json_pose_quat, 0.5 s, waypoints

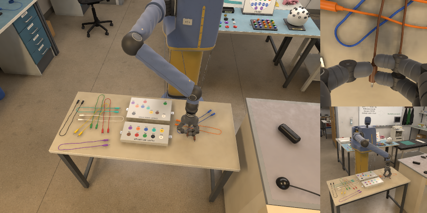R 809 -54 39, 13 -1 -99, 12 99 0, 1, tips 0 -13 159, 15 10 160, -15 12 160. Base. Camera 1591 -227 1249, -64 -1 -77, -1 100 0
{"arm": {"position": [0.809, -0.054, 0.039], "rotation": [0.063, 0.061, 0.996, -0.003], "gripper": 0.001, "thumb": [0.000, -0.013, 0.159], "index": [0.015, 0.010, 0.160], "middle": [-0.015, 0.012, 0.160]}, "base": [0.000, 0.000, 0.000]}

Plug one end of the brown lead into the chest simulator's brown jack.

{"arm": {"position": [0.808, -0.053, 0.086], "rotation": [0.063, 0.063, 0.996, -0.001], "gripper": 0.000, "thumb": [0.000, 0.010, 0.142], "index": [0.015, -0.008, 0.148], "middle": [-0.015, -0.010, 0.147]}}
